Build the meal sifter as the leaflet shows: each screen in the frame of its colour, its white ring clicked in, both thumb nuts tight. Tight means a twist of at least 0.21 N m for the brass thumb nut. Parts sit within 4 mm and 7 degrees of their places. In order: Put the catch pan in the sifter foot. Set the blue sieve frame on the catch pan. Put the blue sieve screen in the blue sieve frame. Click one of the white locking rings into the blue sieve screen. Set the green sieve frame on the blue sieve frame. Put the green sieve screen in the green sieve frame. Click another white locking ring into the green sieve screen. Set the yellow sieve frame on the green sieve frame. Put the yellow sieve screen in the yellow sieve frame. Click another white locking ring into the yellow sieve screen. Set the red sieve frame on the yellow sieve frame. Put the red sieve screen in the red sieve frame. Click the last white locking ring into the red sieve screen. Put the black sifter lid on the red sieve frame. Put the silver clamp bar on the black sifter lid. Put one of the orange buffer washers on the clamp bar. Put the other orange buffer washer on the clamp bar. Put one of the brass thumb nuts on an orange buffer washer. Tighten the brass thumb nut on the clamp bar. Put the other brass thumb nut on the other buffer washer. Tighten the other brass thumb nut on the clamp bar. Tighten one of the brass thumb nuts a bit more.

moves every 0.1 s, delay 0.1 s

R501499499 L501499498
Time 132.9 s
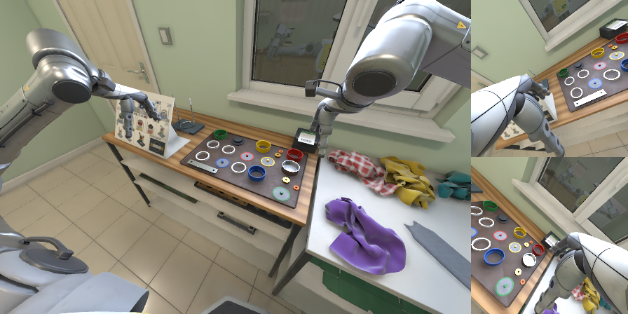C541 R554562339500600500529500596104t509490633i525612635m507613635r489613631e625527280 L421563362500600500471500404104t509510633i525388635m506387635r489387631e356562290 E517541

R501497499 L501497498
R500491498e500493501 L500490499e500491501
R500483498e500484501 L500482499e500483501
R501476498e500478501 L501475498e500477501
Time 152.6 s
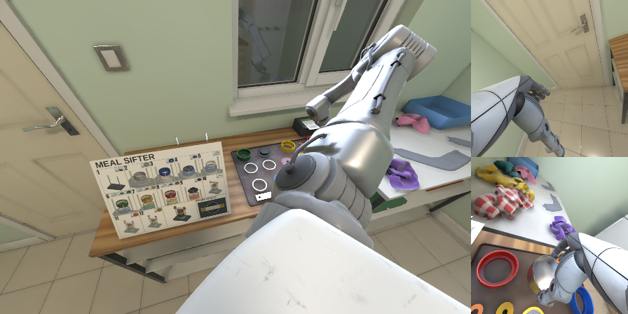C545 R611633406500600500597500478049t511505634i516592635m507548568r489547560e585523349 L341562206500600500579500438104t509510633i525388635m506387635r489387631e383560119 E449545

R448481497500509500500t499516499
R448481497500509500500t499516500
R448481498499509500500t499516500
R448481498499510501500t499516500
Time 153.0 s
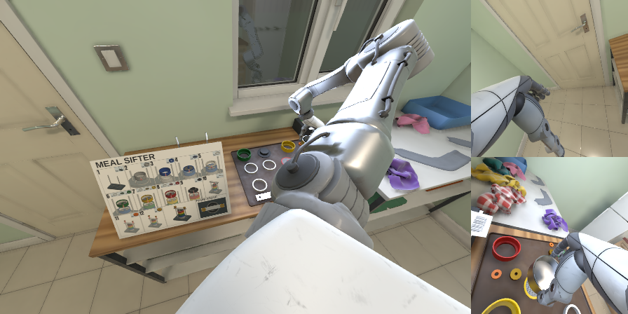C545 R589625405501600501594500465049t511505634i516592635m507548568r489547560e585521349 L341562206500600500579500438104t509510633i525388635m506387635r489387631e383560119 E449545

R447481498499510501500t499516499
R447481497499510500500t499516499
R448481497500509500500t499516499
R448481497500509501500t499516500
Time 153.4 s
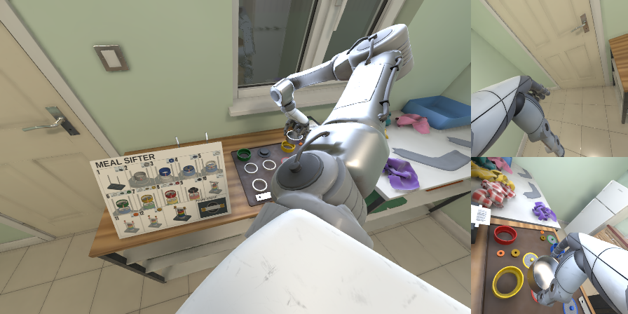C545 R567617404501600500588499452049t511505634i516592635m507548568r489547560e581523352 L341562206500600500579500438104t509510633i525388635m506387635r489387631e383560119 E449545

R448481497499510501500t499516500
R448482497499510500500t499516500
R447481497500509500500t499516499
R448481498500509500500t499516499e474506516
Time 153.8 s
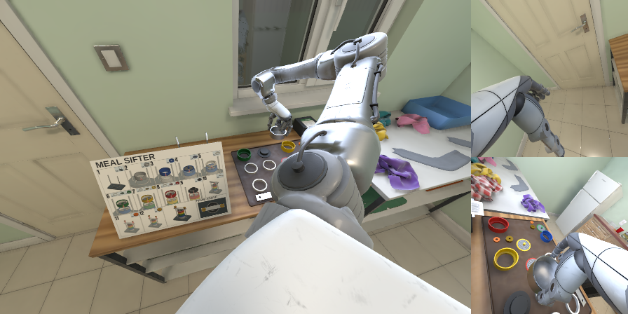C545 R545609403501600500581500441049t511505634i516592635m507548568r489547560e575527358 L341562206500600500579500438104t509510633i525388635m506387635r489387631e384560119 E449545

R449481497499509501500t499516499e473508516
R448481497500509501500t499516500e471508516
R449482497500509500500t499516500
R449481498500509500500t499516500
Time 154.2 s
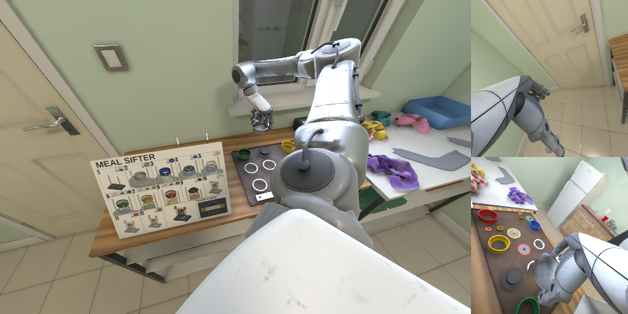C545 R523602402500600500572500430049t511505634i516592635m507548568r489547560e564530364 L341562206500600500579500438104t509510633i525388635m506387635r489387631e384561119 E449545

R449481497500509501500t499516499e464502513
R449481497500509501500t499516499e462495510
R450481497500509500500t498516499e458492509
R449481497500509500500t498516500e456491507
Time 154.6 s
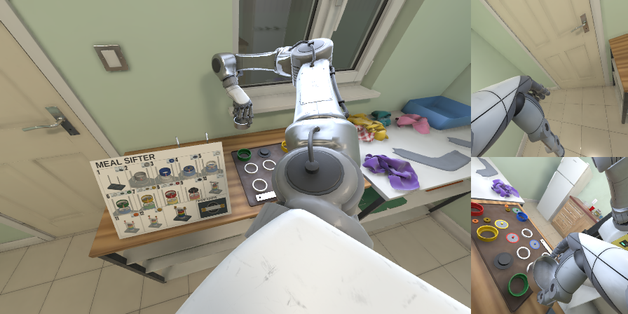C545 R501594401500600500562500421049t511505634i516592635m507548568r489547560e549531369 L342562206500600500579500438104t509510633i525388635m506387635r489387631e384560119 E449545

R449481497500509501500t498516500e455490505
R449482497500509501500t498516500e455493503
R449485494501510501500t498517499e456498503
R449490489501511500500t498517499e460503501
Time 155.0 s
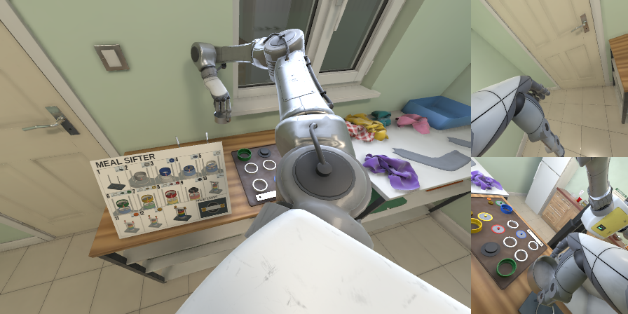C545 R479586400500600499550499414049t511505634i516592635m507548568r489547560e531527372 L342562205500600500579500438104t509510633i525388635m506387635r489387631e384560119 E449545

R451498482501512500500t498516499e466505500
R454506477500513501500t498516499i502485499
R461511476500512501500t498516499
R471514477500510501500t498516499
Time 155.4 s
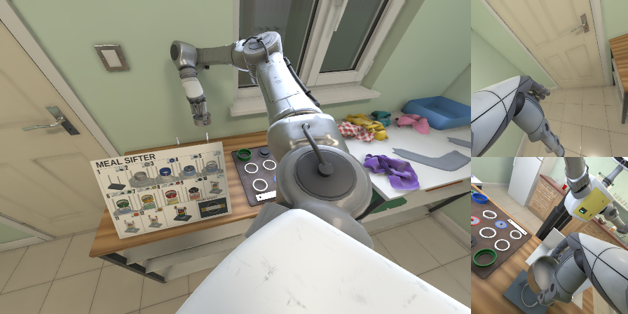C545 R458587393501600500534500406049t511505634i517592635m507548568r489547560e517528372 L342562205500600500579500438104t509510633i525388635m506387635r489387631e384561119 E449545

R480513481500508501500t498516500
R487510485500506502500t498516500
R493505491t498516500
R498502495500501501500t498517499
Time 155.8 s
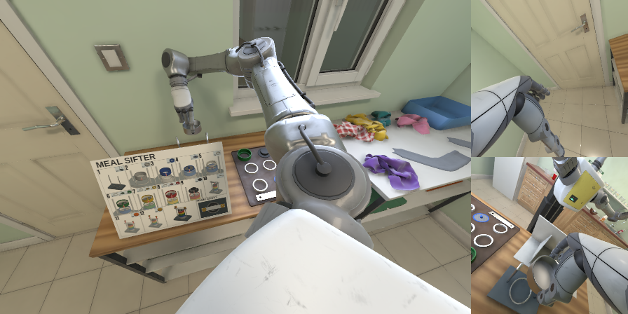C545 R450592386501600500524500403049t511505634i518592635m507548568r489547560e514531372 L342562205500600500579500438104t509510633i525388635m506387635r489387631e384561119 E449545

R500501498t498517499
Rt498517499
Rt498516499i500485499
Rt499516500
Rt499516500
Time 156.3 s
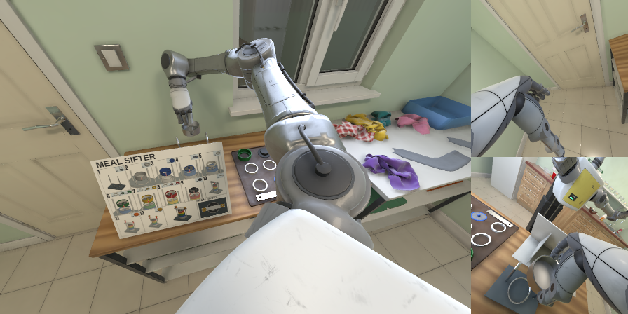C545 R449592385500600500524500403049t511506634i518592635m507548568r489547560e513532372 L342562205500600500579500438104t509510633i525388635m506387635r489387631e384561119 E449545

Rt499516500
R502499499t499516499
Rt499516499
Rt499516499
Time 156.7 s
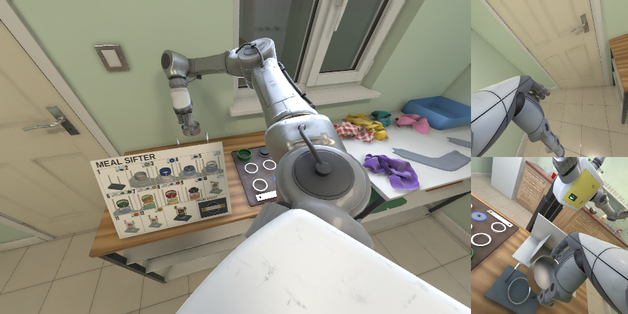C545 R449592385500600500524500403049t511505634i517592635m507548568r489547560e514532372 L342562205500600500579500438104t509510633i525388635m506387635r489387631e384561119 E449545

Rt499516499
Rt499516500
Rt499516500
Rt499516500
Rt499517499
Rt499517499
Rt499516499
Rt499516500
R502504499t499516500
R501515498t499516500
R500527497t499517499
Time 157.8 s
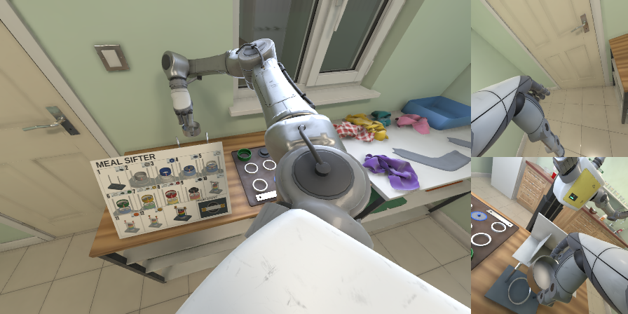C545 R450594385500600500524500403049t511505634i517592635m507548568r489547560e514532372 L342562205500600500579500438104t509510633i525388635m506387635r489387631e384561119 E449545

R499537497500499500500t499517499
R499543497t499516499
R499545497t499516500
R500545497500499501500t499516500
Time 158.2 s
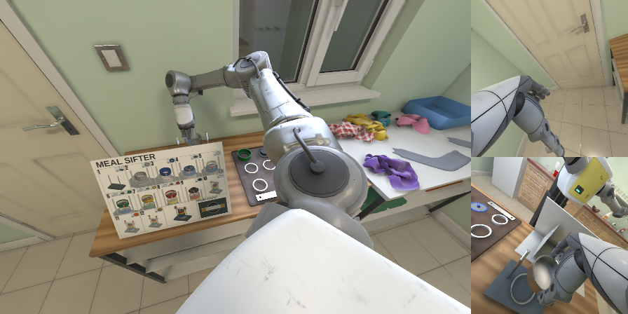C545 R449610384501600500524500403049t511506634i517592635m507548568r489547560e512539373 L342562205500600500579500438104t509510633i525388635m506387635r489387631e384561119 E449545

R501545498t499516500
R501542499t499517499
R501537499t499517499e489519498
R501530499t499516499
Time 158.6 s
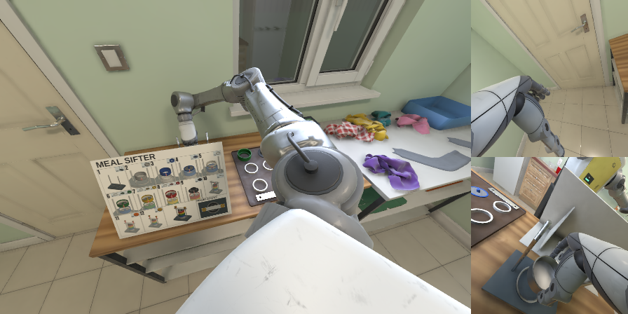C545 R448630383500600499525499403049t511506634i517592635m507548568r489547560e509550372 L342562205500600500579500438104t509510633i525388635m506387635r489387631e384561119 E449545

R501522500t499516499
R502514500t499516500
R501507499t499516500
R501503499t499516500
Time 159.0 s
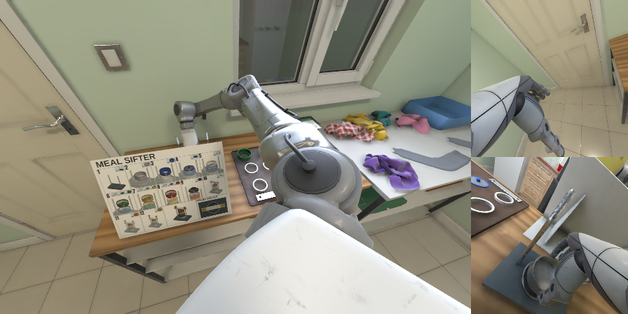C545 R449638383500600500525500403049t511505634i517592635m507548568r489547560e507555372 L342562205500600500579500438104t509510633i525388635m506387635r489387631e384560119 E449545

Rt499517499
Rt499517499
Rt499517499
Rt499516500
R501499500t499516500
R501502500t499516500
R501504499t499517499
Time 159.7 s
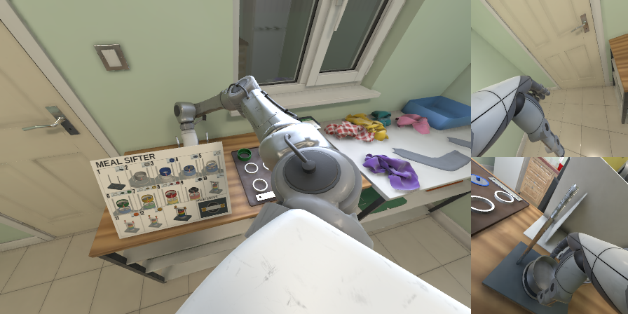C545 R448639384500600500525500403049t511505634i517592635m507548568r489547560e506555372 L342562205500600500579500438104t509510633i525388635m506387635r489387631e384560119 E449545

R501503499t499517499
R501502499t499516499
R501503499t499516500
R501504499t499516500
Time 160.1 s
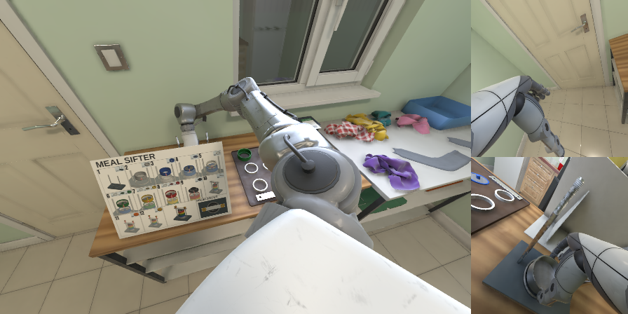C545 R449641383500600500525500403049t511506634i517592635m507548568r489547560e506557371 L342562205500600500579500438104t509510633i525388635m506387635r489387631e384560119 E449545

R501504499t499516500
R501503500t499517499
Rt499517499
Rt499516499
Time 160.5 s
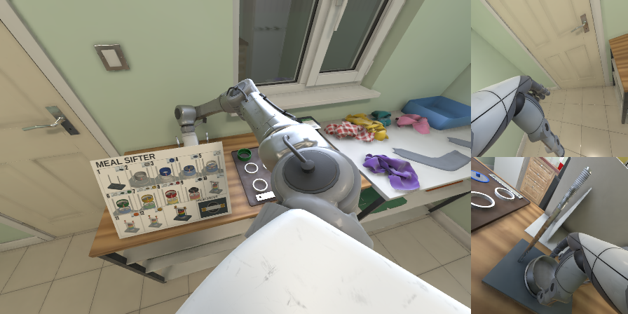C545 R448642383500600500525500403049t511506634i517592635m507548568r489547560e506558371 L342562205500600500579500438104t509510633i525388635m506387635r489387631e384560119 E449545

Rt499516500
Rt499516500
Rt499509500i500492500
Rt500501500i500499500
Rt500499500i500501500
hold
Rt500499500i500501500
Rt500499500
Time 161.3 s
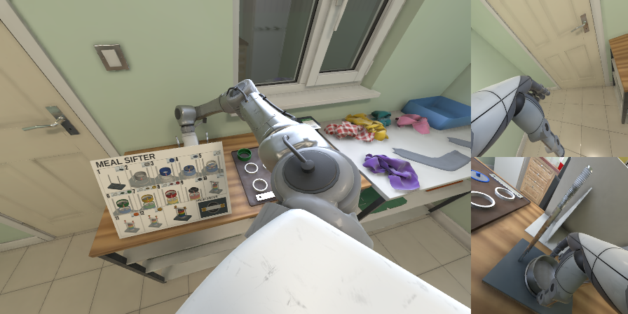C545 R448643384500600500525500403051t511504634i517594635m507548568r489547560e505558371 L342562205500600500579500438104t509510633i525388635m506387635r489387631e384560119 E449545

Rt499496500i500504500
Rt499493500i500510500m500499505r500498505
Rt499493500m500498508r500497507
R501499499t500497500m500498508r500497507
Rm500500507r500499506
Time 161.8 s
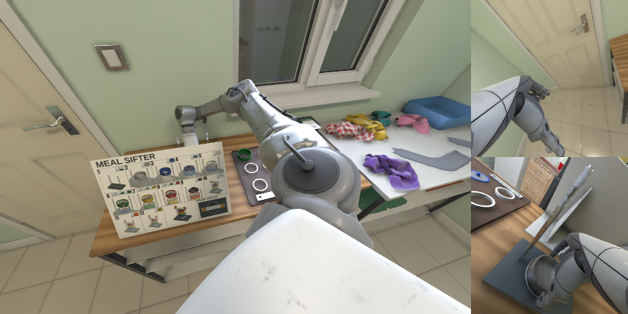C545 R448643384500600500525500403062t510497634i517603635m507547572r489545564e506558371 L342562205500600500579500438104t509510633i525388635m506387635r489387631e384560119 E449545

Rt500501500
R501498500t500501500m500501503r500500503
R501495500
R501489499
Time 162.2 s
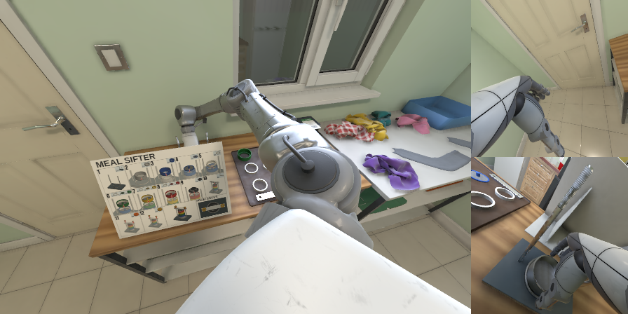C545 R448643383500600500525500403062t510497634i517604635m507547579r489544570e506558371 L342562205500600500579500438104t509510633i525388635m506387635r489387631e384560119 E449545

R501480499
R501468499
R501455500
R501446499
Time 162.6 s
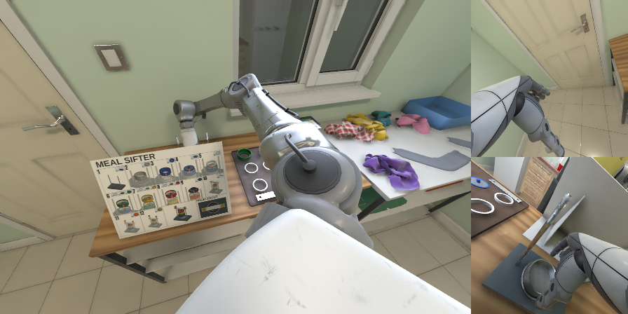C545 R449635383500600500525500403062t510498634i517604635m507547580r489544571e508553372 L342562205500600500579500438104t509510633i525388635m506387635r489387631e384560119 E449545

R501442499
R501443500
R502443501
R507445503
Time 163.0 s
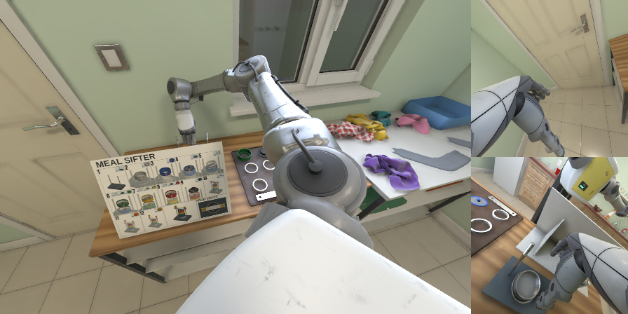C545 R448611384499600501525501403062t510498634i517604635m507547580r489544571e512540373 L342562205500600500579500438104t509510633i525388635m506387635r489387631e384560119 E449545

R515447507e508475498
R525455513e513478498
R536466520500499499500e517484499
R546481521
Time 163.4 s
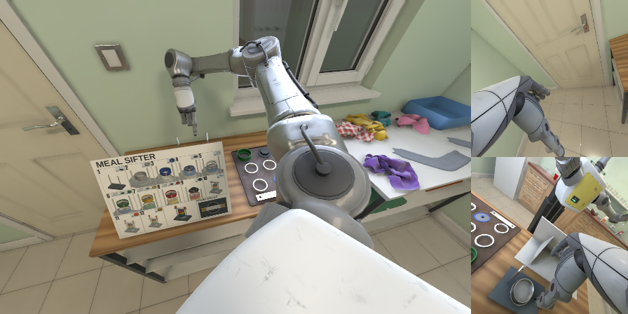C545 R454589387499600500525500403062t510498634i517604635m507547580r489544571e518530372 L342562205500600500579500438104t509510633i525388635m506387635r489387631e384560119 E449545

R552494517
R555505510499499500500
R554512501
R553517495
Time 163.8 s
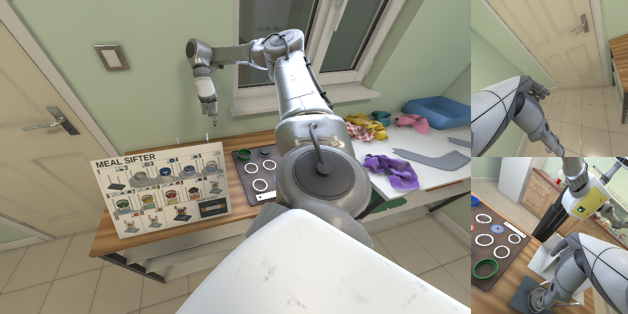C545 R474586394499600500527500404062t510498634i517604635m507547580r489544571e533527371 L342562205500600500579500438104t509510633i525388635m506387635r489387631e384561119 E449545

R553520491500500499500
R552521490
R551521490
R551521490
